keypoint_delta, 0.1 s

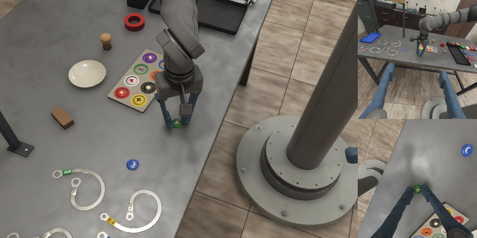R 6 761 538, -1 100 -1, -95 -2 -30, 25. L 326 544 377, -82 46 35, 39 -1 92, 124. Camera 776, 1 82 58, 100 -1 0

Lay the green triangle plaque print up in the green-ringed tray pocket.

R544502515507499501497501503 L500500500500500500500500500
